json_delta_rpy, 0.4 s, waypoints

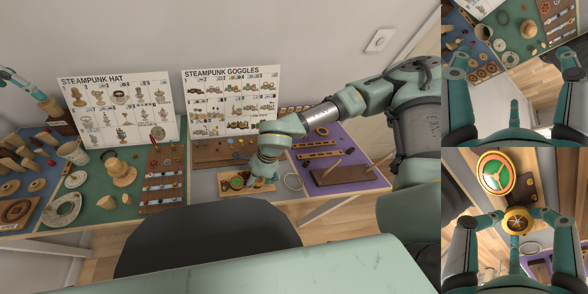R 344 -181 854, 0 0 -100, 60 -80 0, 51, tips 0 -28 146, 32 19 146, -30 18 146. L 451 419 1183, 0 0 -100, 0 -100 0, 142, tips 0 82 147, 71 -41 147, -71 -41 147. Base. Head -8 52. Camera 99 -9 1387, 61 -9 -79, -14 -99 0

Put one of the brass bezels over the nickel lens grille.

{"right": {"position": {"x": 4.8, "y": 1.0, "z": -2.1}, "rotation": {"roll": -0.1, "pitch": 0.0, "yaw": -59.7}, "grip": 0.26, "thumb": {"thumb_x": 0.0, "thumb_y": 17.0, "thumb_z": -6.2}, "index": {"index_x": -26.0, "index_y": -13.2, "index_z": -10.0}, "middle": {"middle_x": 26.3, "middle_y": -13.6, "middle_z": -11.0}}, "left": {"position": {"x": 0.0, "y": -0.2, "z": 0.0}, "rotation": {"roll": 0.1, "pitch": -0.1, "yaw": 0.0}}}
